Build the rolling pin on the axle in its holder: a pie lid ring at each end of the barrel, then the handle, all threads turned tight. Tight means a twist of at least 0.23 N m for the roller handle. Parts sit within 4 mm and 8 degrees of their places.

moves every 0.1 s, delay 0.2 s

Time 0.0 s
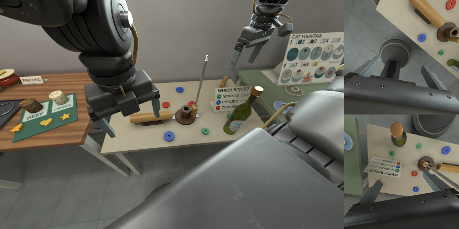C551 R573561365500600500414500450110e606485311 L478564294500600500586500550110e420487268

hold
R500498500 L500499500
R500495500e500495500 L500495500e500495500
R500490500e500490500 L500490500e500490500
R500485499e501485500 L500485499e500484501
R500480499e501481500 L500480499e500480500
R500475500e499477500 L500475500e500477499
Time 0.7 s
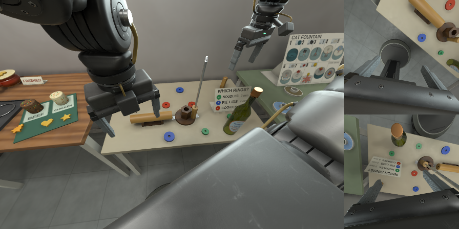C551 R573561365500600500414500450110e606485311 L478564294500600500586500550110e420487268

R499472500e497474498 L500471500e501474497
R499472500e497474498 L500472500e501475498
R500474499e499476499 L500475499e500476499
R500477500e500477500 L500478500e500477500
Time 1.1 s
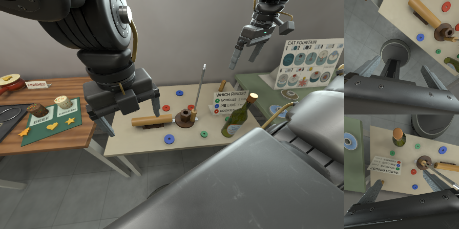C551 R573560365500600500414500450110e606485311 L478563294500600500586500550110e420486267

R500479500e501478501 L500479500e500478501
R500479500e501478501 L500478500e500478501
R500477500e500477500 L500477500e500477500
R500477500e500477500 L499477500e500477500
